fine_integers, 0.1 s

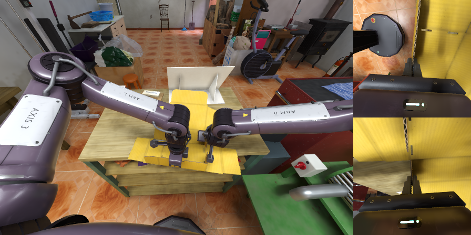R 526 -85 75, 57 1 -82, -4 100 -1, 3. L 382 50 54, -2 1 -100, 100 2 -2, 3. Base. Head 9 46. Camera 136 12 604, 69 10 -72, 15 -99 0
52634,-8466,7549,-499,25320,19,349,38234,4986,5392,-21898,-22255,103,298,0,0,0,1500,7998

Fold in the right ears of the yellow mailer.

50717,-8212,6948,-580,25947,173,464,39120,4772,5456,-21945,-22455,48,480,11,-10,3,1497,7998
